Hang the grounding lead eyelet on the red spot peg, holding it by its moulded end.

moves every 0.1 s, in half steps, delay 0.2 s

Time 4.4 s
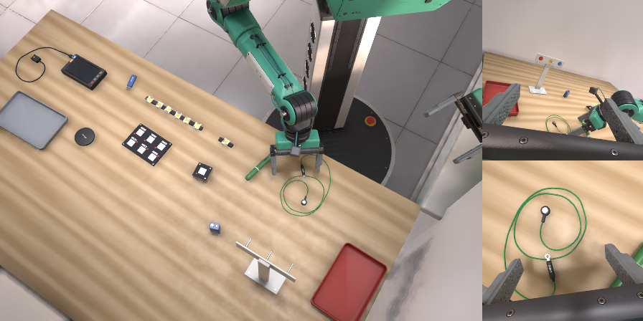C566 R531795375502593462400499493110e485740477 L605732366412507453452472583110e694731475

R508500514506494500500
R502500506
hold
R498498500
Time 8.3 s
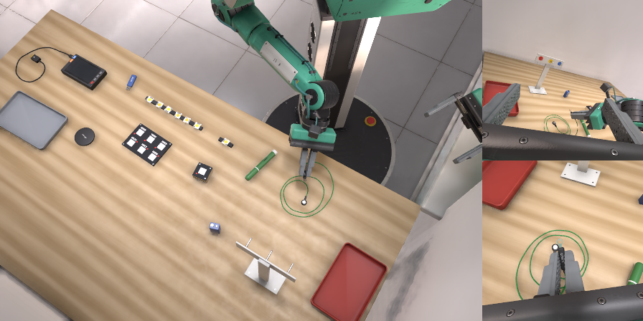C566 R534782365483570431401486510007e488741478 L605732366412507453453472583110e695732475

R492482440466512507500
R490482440468512509500
R490482440468514509500
R490480440466514509500
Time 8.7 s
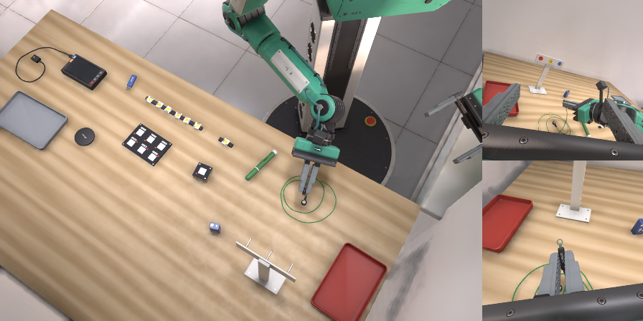C566 R532777349470547417405484525007e497746472 L605732366412507453452472583110e695732475

R492480440466512509500
R492482442468512507500
R490482442468512507500
R490482442468514509500
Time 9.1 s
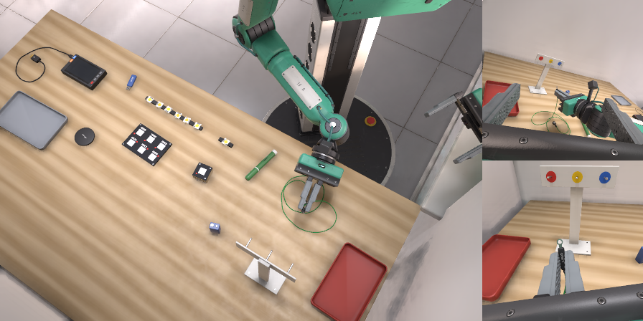C566 R530773336459523412409486539007e503750462 L605732366412507452452472583110e695732475

R490482442468514509500
R492480440468512509500
R492480442468512507500
R492482446470512507500
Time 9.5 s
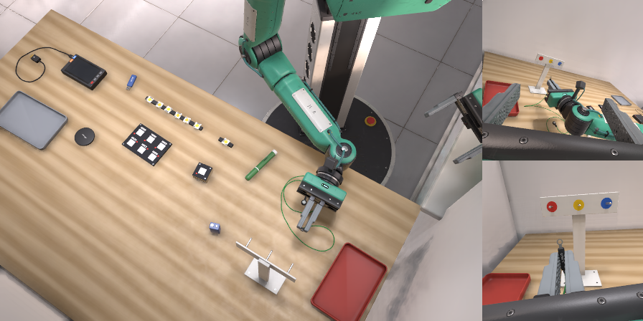C566 R529770324450502413413490549007e506753451 L605732366412507452452472583110e695732475

R492484454474510507500
R493488464480508505500
R495492480488504502500
hold
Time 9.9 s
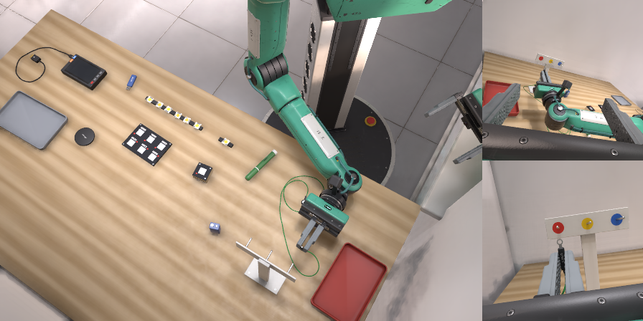C566 R528766312444481420418497558007e510754434 L605732366412507453452472583110e695732475

hold
hold
hold
hold
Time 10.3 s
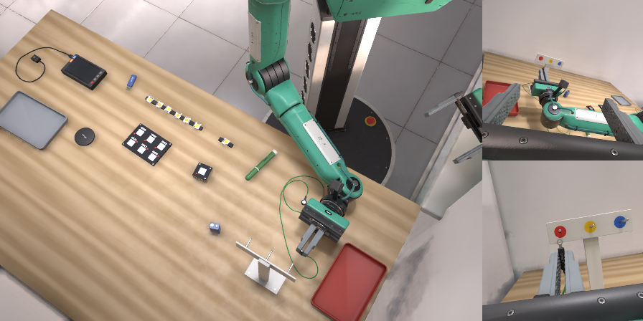C566 R527766311443477421419499559007e510754430 L605732366412507453453472583110e695732475

R492492492
R485486484500502500500
R481484481
R481486481
R485490484
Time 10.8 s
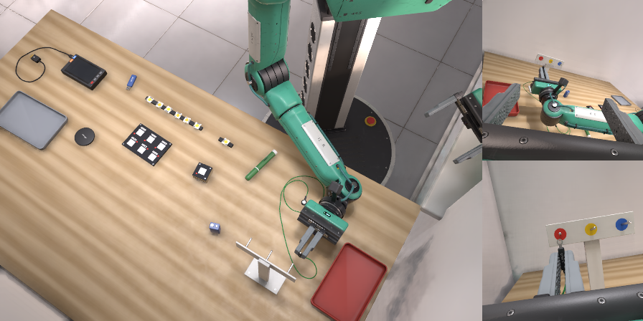C566 R526764308443477421419499559007e510754428 L605732366412507453453472583110e695732475

R490494488
hold
hold
hold
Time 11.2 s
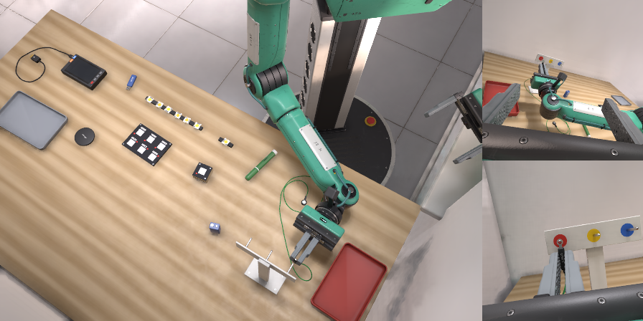C566 R523762304442477421420499559007e509754426 L605732366412507453453472583110e695732475

hold
R496498498
R494498496
R494498494
R494500494
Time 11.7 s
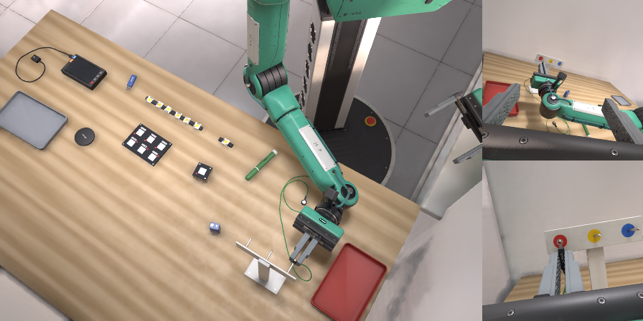C566 R523762304442477421419499559007e509754426 L605732366412507453453472583110e695732475

R494500494
R492500494
R490500490
R490502488
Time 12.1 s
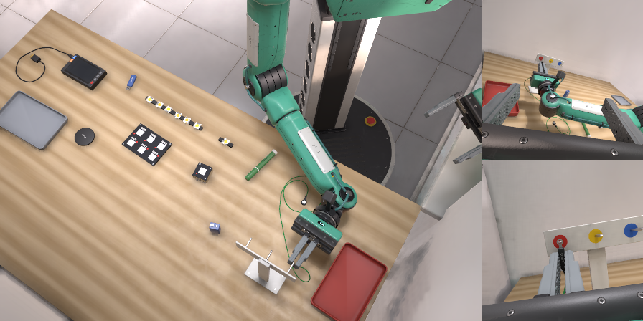C566 R522763303442477421419499559007e509754425 L605732366412507453453472583110e695732475

R490502486
R490500488
R492500494
hold
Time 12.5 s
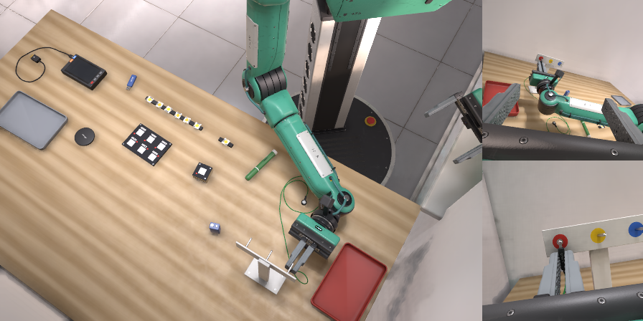C566 R520763299442477421419499559007e508753422 L605732366412507453452472583110e695732475

hold
hold
hold
R500498500500500500523
hold
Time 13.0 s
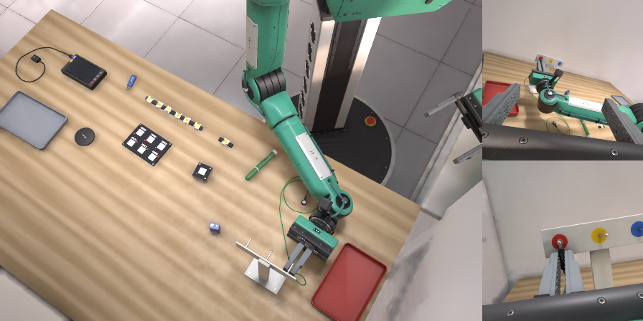C566 R519763299442477421419499559007e508753422 L605732366412507453453472583110e695732475

R498498502
hold
R500498504
R506498514
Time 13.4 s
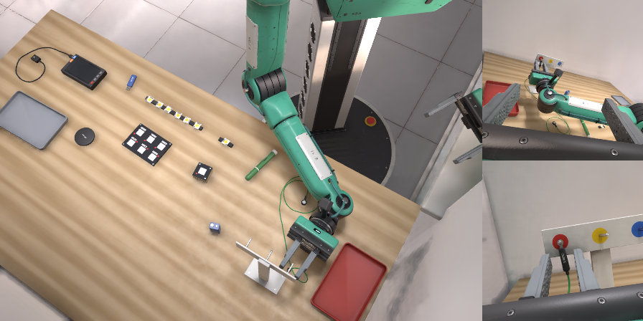C566 R519763299442478421419499559030e508753421 L605732366412507453453472583110e695732475

R515498527
R523496541
R530492551
R534482555
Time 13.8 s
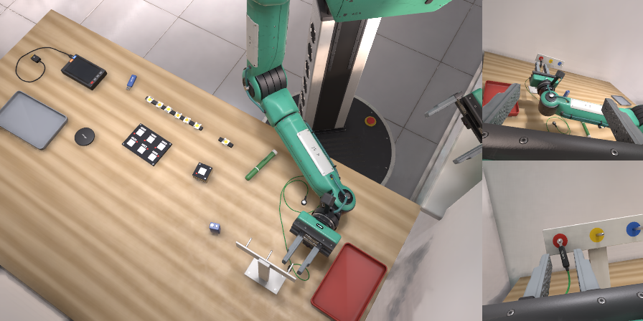C566 R522763304442478421419499559030e509754426 L605732366412507453453472583110e695732475

R534474555
R528474547
R519478535
R511486520
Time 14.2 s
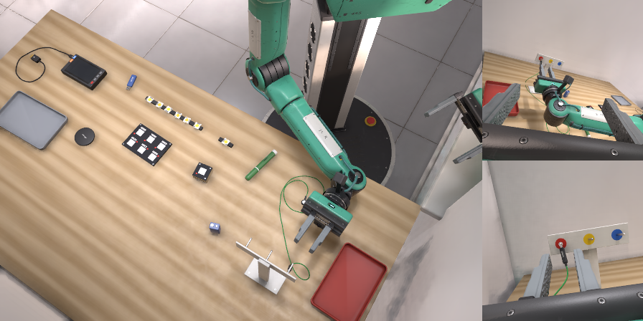C566 R529759314443478421419499559030e511754433 L605732366412507453453472583110e695732475

hold
hold
hold
hold
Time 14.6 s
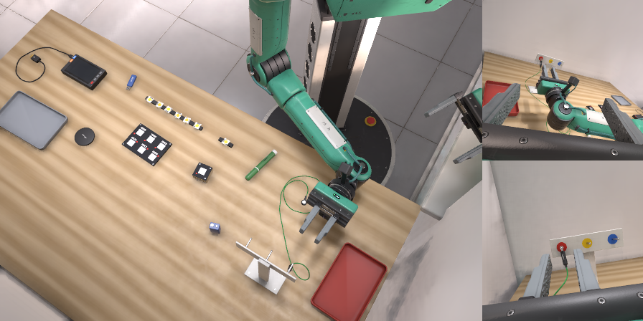C566 R531757318443478421419499559030e511754437 L605732366412507453453472583110e695732475

hold
hold
hold
hold
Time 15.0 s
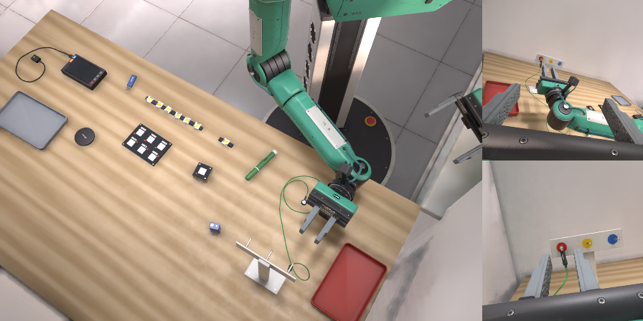C566 R531757318443478421419499559030e511754437 L605732366412507453453472583110e695732475

hold
hold
hold
hold
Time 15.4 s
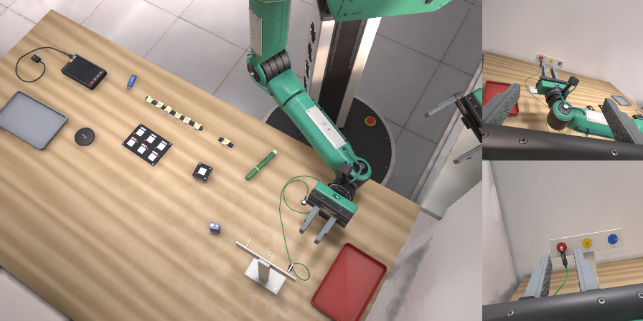C566 R531757318443478421419499559030e511754437 L605732366412507453453472583110e695732475

hold
hold
hold
hold
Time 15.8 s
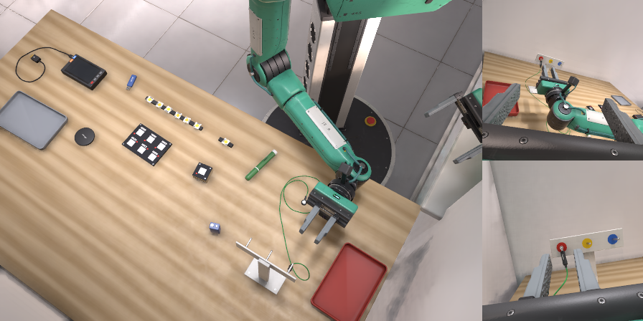C566 R531757318443478421419499559030e511754437 L605732366412507453453472583110e695732475

done
